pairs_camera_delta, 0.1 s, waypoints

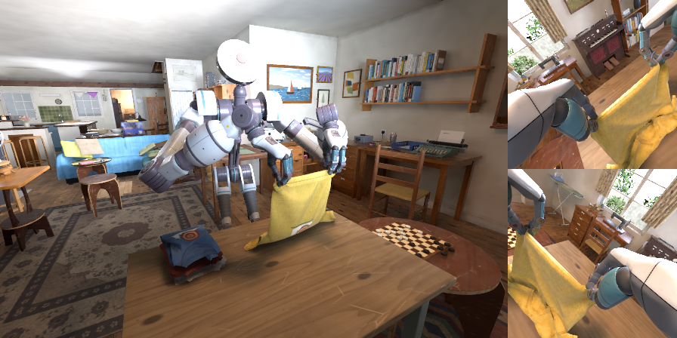R 93 40 808, 10 94 32, 73 14 -67, 0, tips 22 55 150, 32 70 154, 5 66 152. L 313 2 931, -6 97 22, -23 -23 95, 0, tips 23 -52 151, 29 -71 154, 5 -66 152. Base. Camera 1308, -2 -96 -27

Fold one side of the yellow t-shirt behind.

R: position x=-6 y=-27 z=+16 rotation rx=+0.1 ry=+0.7 rz=+0.7 thumb thumb_x=+4 thumb_y=+26 thumb_z=-13 index index_x=-3 index_y=-21 index_z=-9 middle middle_x=+1 middle_y=-6 middle_z=-3 | L: position x=-6 y=-27 z=+15 rotation rx=+0.4 ry=+0.1 rz=+0.5 thumb thumb_x=+3 thumb_y=-29 thumb_z=-14 index index_x=+0 index_y=+23 index_z=-10 middle middle_x=+1 middle_y=+6 middle_z=-3 | base forward=+1 left=+0 turn_left=+0.0
